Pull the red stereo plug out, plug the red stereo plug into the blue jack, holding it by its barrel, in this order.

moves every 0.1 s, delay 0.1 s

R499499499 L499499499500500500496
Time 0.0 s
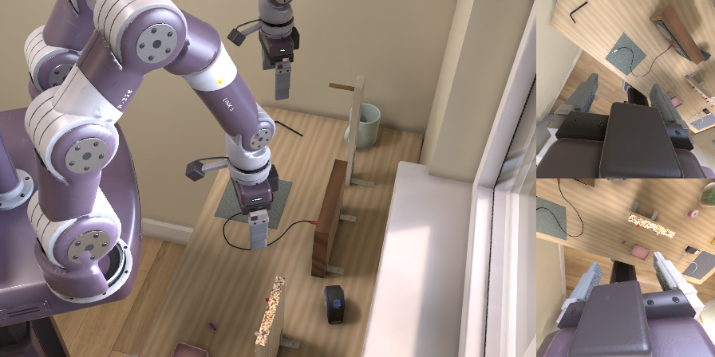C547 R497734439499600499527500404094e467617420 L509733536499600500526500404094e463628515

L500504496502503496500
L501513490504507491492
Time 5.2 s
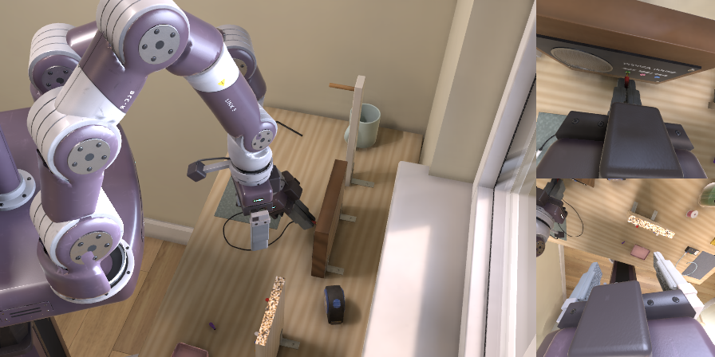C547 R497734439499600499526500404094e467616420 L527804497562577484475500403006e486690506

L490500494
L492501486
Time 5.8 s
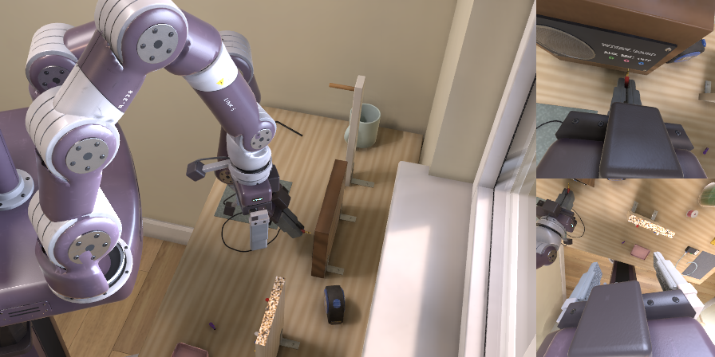C547 R497734439499600499526500404094e467617420 L522804487562577484475500403006e486691496

L500498492
hold
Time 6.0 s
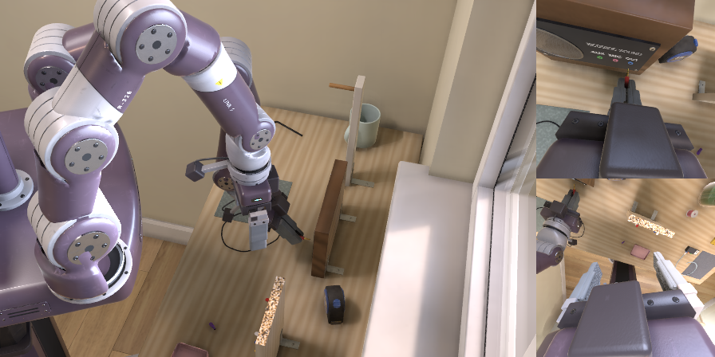C547 R497734439499600499526500404094e467617420 L522804485562577484475500403006e486690494

hold
hold
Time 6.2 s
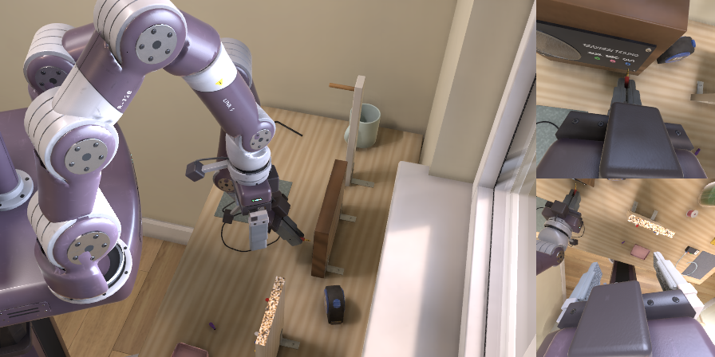C547 R497734439499600499526500404094e467617420 L522804485562577484475500403006e486690494

L503500499
L506500499
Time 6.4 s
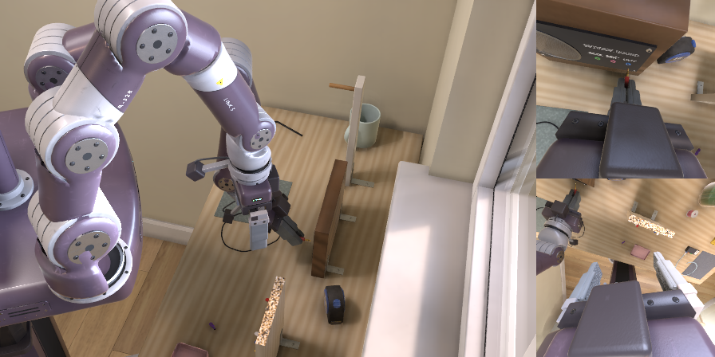C547 R497734439499600499526500404094e467617420 L522804485562577484474500403006e486691494

L507499499
L507499498
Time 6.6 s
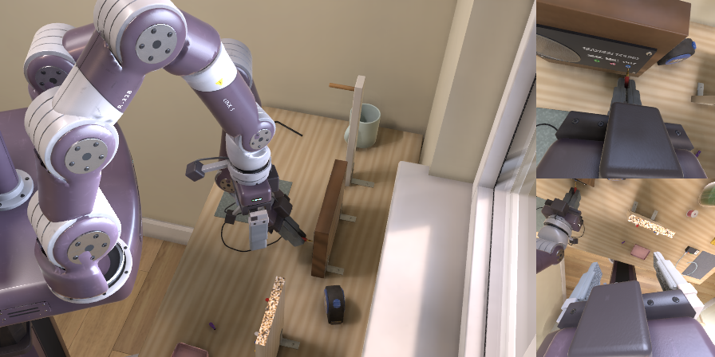C547 R497734439499600499526500404094e467617420 L524804484562577484474500403006e487691494

L508499497
L509499497
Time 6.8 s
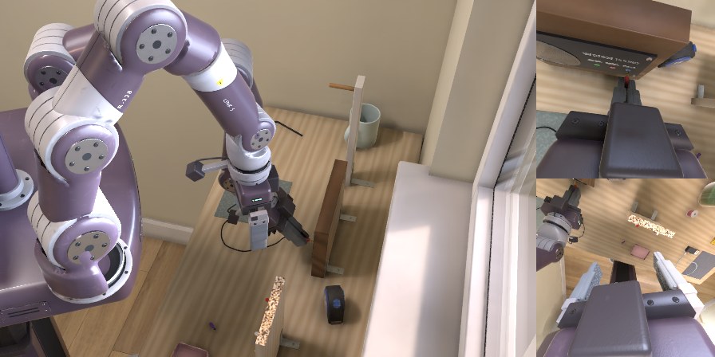C547 R497734439499600499526500404094e467617420 L525804484562577484475500403006e487691493

L510499497
L510499497
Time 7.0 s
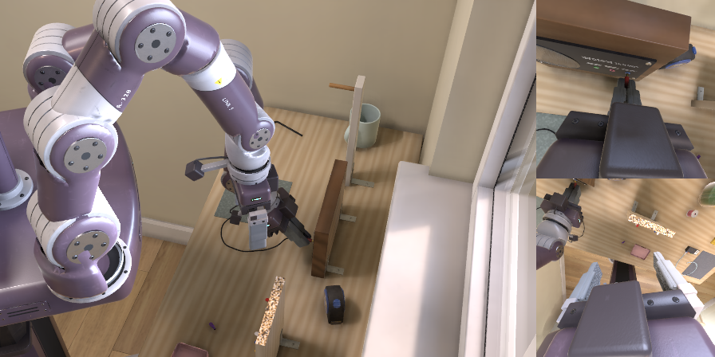C547 R497734439499600499526500404094e467617420 L526804484562577484475500403006e487691493

L510499497
L510499497
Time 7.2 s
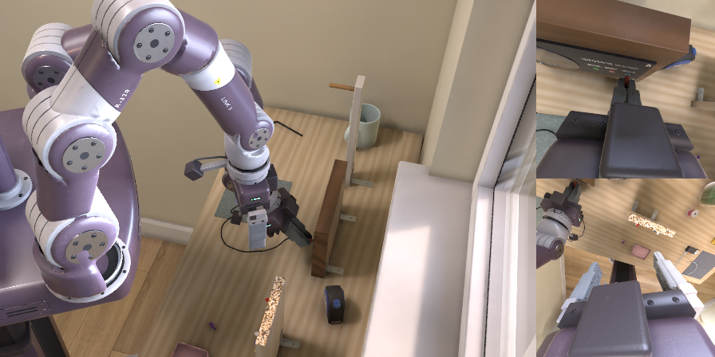C547 R497734439499600499526499404094e467617420 L527804484561577484475500403006e487691493

L507499498
hold
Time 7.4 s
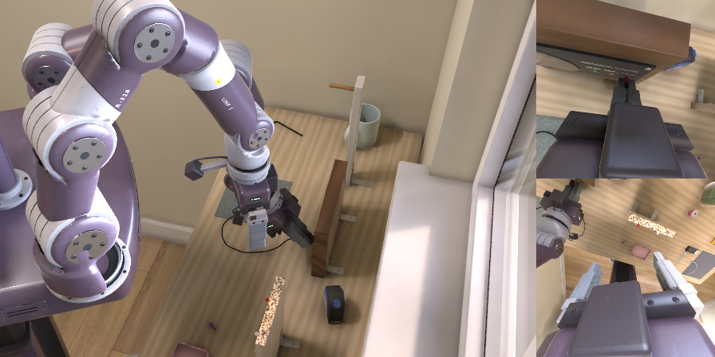C547 R497734439499600499526500404094e467617420 L528804483561577484475500403006e487691493

hold
hold
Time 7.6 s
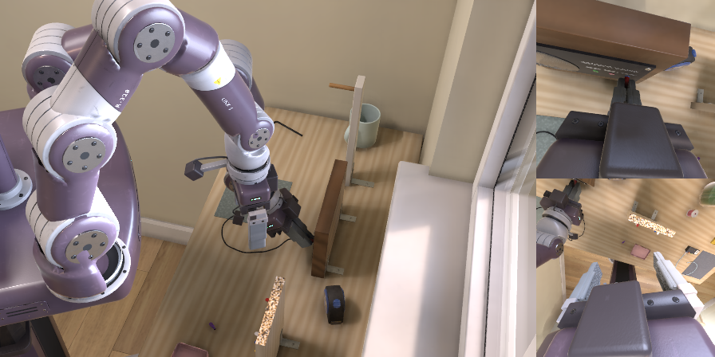C547 R497734439499600499526499404094e467617420 L528804483561577484475500403006e487691493

L502499499
L497499500
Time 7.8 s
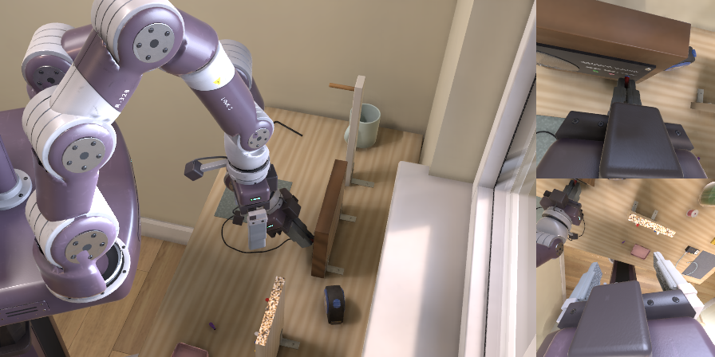C547 R497734439499600499526500404094e467617420 L528804483561577484475500403006e487691493

L496499500
hold
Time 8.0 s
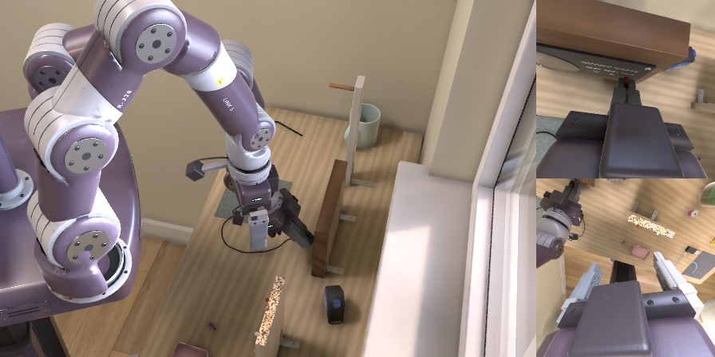C547 R498734439499600499526500404094e467617420 L528804483562577484474500403006e487691493

hold
hold
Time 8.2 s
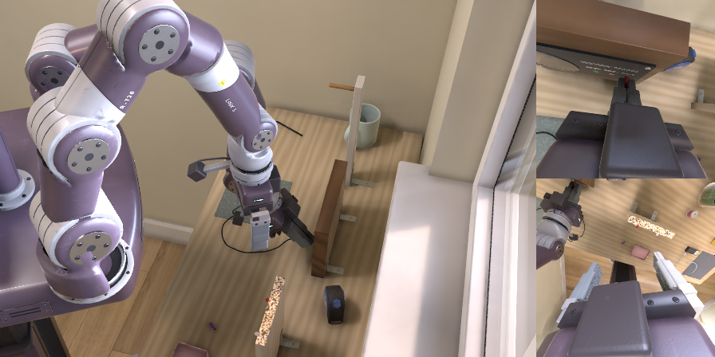C547 R498734439499600499526500404094e467617420 L528804483562577484475500403006e487691493

L497499500500500500520
hold
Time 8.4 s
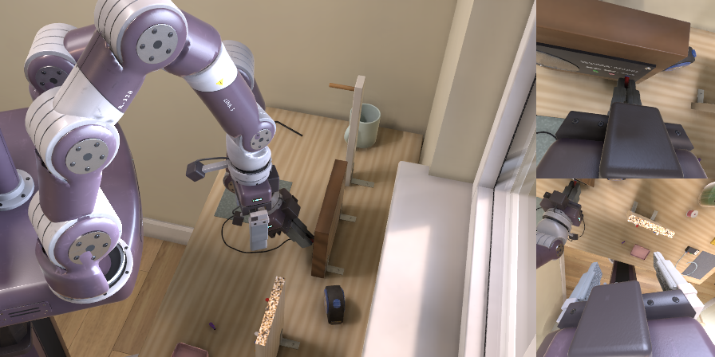C547 R497734439499600499526500404094e467617420 L528804483562577484475500403007e487691493

hold
hold
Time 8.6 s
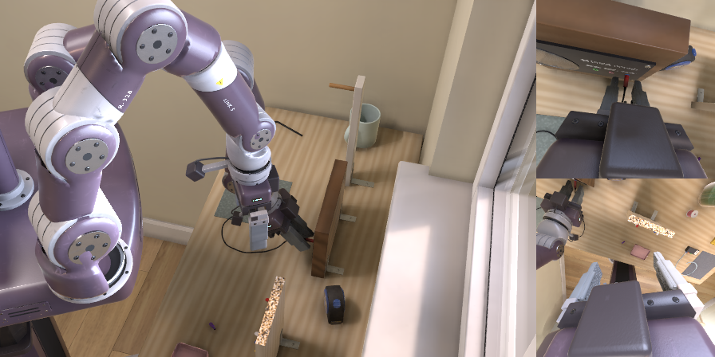C547 R497734439499600499526500404094e467617420 L527804483562577484475500403026e487691493

L498498501500500500505
L493493502
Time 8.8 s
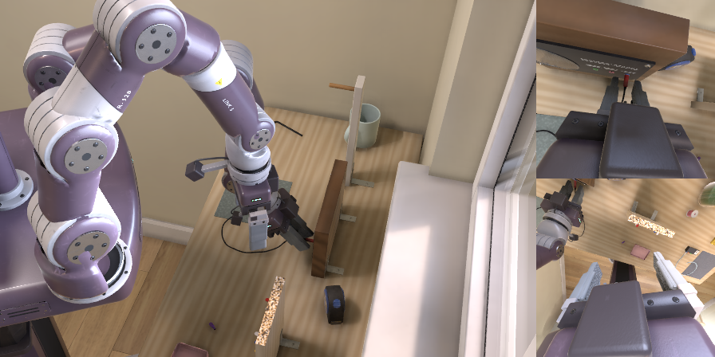C547 R497734439499600499526500404094e467617420 L527804484562577484475500403031e487690493

L487486503500500500509
L480478505
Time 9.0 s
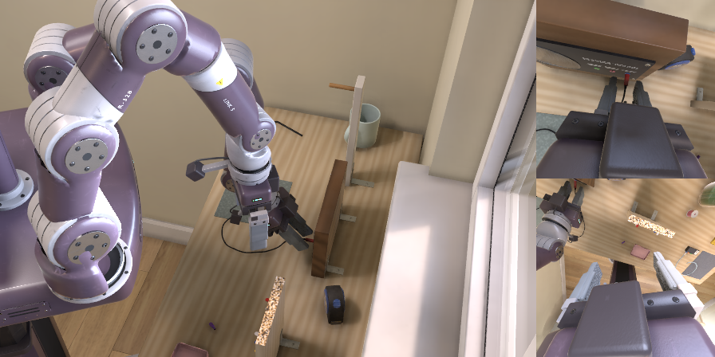C547 R497734439499600499526500404094e467617420 L525802484562577484475500403040e487688494

L475473506500500500510
L473471507
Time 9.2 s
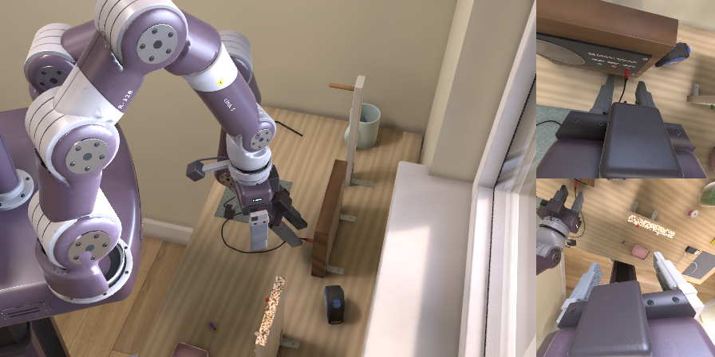C547 R497734439499600499526500404094e467617420 L520797485562577484475500403050e486682495

L475472507500500500504
L481479505
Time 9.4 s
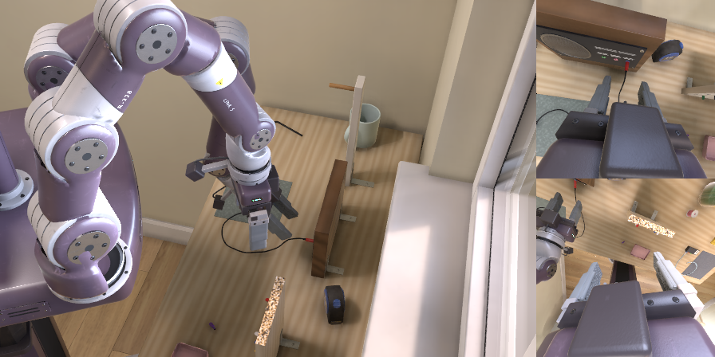C547 R497734439499600499526500404094e467617420 L515791487562577484475500403054e484676497

L487486503
L493493501
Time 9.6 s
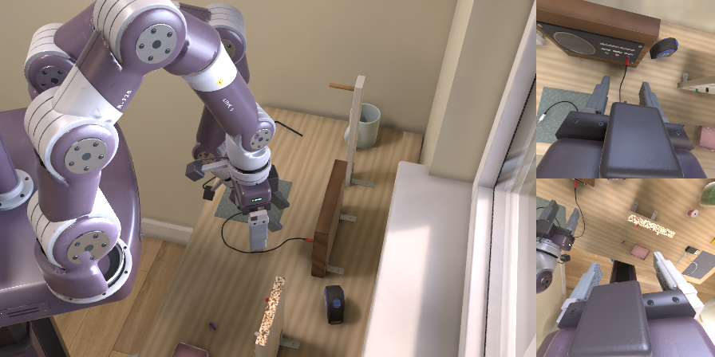C547 R497734439499600499526500404094e467617420 L511787488562577484475500403054e483673498

hold
hold
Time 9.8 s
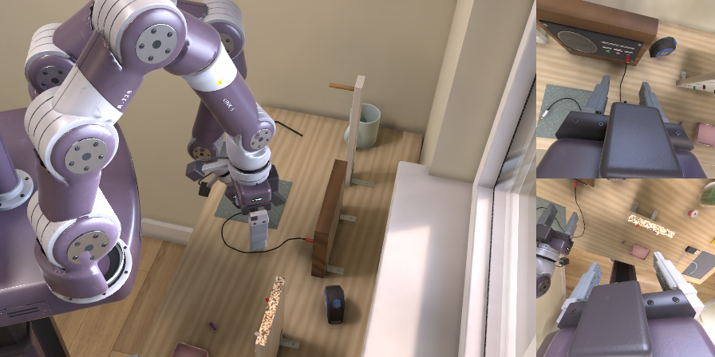C547 R497734439499600499526500404094e467617420 L510786488562577484475500403054e483673498

L499499500
hold
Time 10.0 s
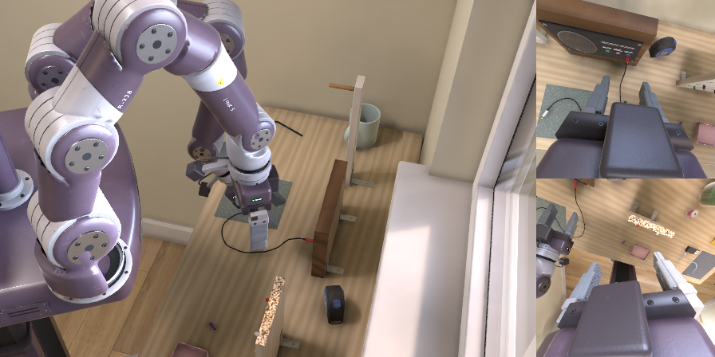C547 R497734439499600499526500404094e467617420 L510786488562577484475500403054e483673498

hold
hold
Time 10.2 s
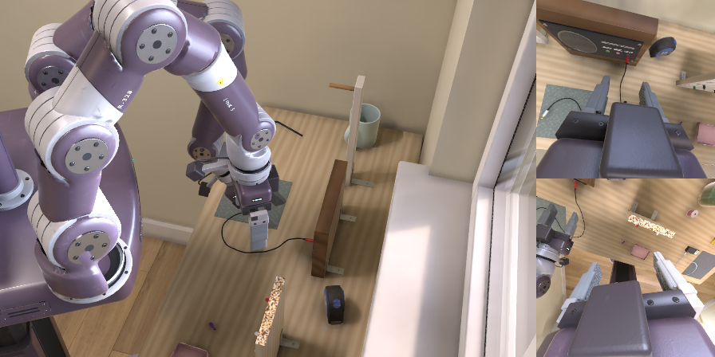C547 R497734439499600499526500404094e467617420 L510786488562577484475500403054e483673498

hold
hold
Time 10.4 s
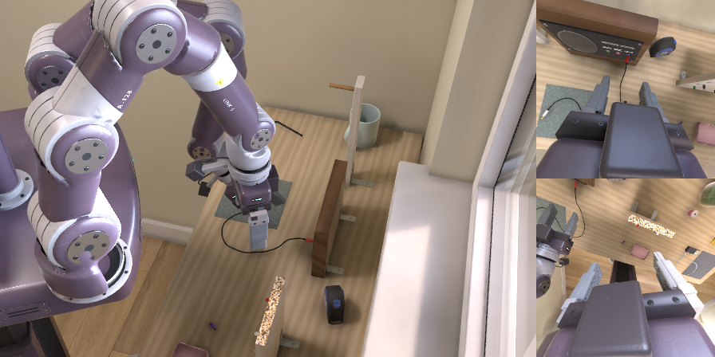C547 R497734439499600499526500404094e467617420 L510786488562577484475500403054e483673498

hold
hold
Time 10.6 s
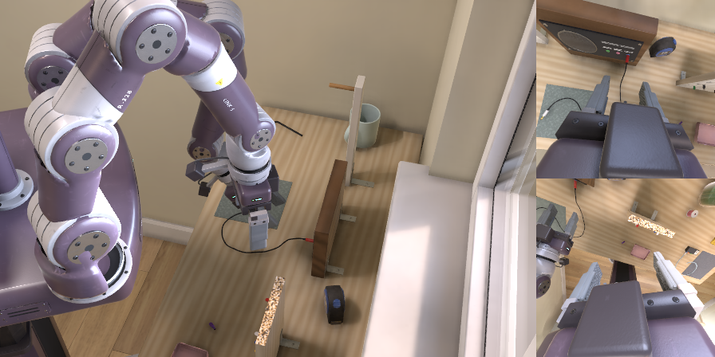C547 R497734439499600499526500404094e467617420 L510786488562577484475500403054e483673498

done
